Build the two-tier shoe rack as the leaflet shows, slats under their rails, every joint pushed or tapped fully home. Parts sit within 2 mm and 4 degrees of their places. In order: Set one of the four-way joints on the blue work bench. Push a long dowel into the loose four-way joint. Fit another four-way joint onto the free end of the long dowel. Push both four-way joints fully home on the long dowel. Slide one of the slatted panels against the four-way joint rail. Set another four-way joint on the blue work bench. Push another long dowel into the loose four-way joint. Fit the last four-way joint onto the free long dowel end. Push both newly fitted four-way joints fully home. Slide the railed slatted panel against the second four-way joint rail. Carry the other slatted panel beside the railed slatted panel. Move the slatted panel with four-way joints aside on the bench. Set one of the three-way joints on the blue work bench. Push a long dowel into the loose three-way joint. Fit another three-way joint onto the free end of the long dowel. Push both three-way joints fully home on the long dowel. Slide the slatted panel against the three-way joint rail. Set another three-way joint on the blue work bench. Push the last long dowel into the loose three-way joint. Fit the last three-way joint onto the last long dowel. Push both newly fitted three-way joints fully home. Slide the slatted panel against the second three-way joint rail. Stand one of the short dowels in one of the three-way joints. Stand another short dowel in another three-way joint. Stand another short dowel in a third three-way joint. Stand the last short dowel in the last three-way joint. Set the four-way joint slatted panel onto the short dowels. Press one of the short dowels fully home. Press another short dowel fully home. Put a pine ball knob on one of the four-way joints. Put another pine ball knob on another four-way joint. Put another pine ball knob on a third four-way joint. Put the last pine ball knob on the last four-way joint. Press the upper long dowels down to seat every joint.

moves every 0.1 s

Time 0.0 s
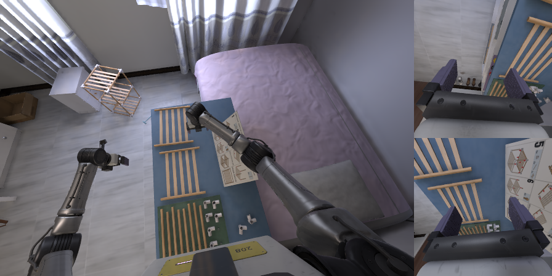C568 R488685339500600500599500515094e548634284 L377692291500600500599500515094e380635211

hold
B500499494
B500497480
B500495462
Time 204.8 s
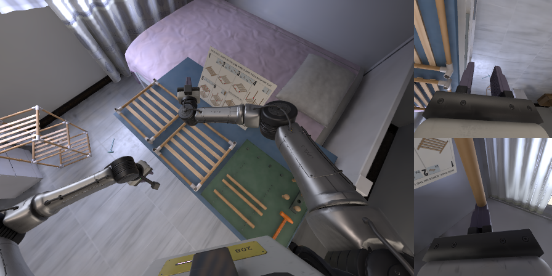C568 R480625374496498600400499496000e557601306 L427671274500600501432501426035e362602229

R501502495
R502490494497499499540e506489504
R504478489499498499540e513484506
R505474484500496500540
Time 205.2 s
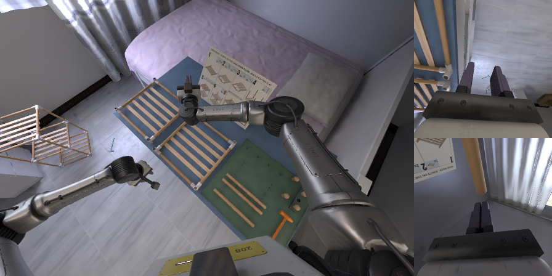C568 R481619371494500600400500494006e560598307 L427670273500600501432501426035e362602229

R507499475500492500540
R508527469500488500532
R505548477500487500500
R501553491500488500500e508520491
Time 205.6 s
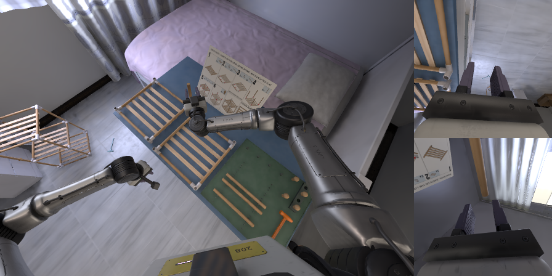C568 R483631361478500597403500478041e569601306 L427670273500600500432501426035e362602229

R498550500500492500500e497520492
R498544502e491520491
R499537501e489519492
R500528501
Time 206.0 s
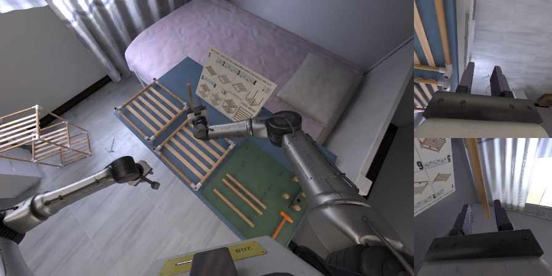C568 R483649361473500596404500473042e567610302 L427671273500600500432500426035e362601229

R499516501
R500505501
hold
hold
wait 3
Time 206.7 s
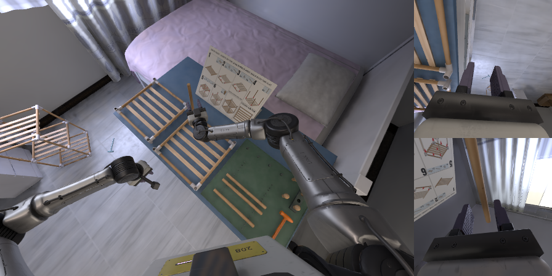C568 R483651361473500596404500473042e565612301 L427670273500600500432501426035e362602229

R497500510499500500492
R494501519
R492500524499500500500
R492501523498500499500
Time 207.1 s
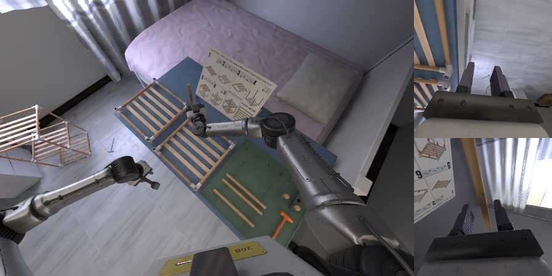C568 R481651368473501596404500473040e561611301 L427670273500600501432501426035e362602229

R493501522
R493500521498500500466
R495500514
R498500506
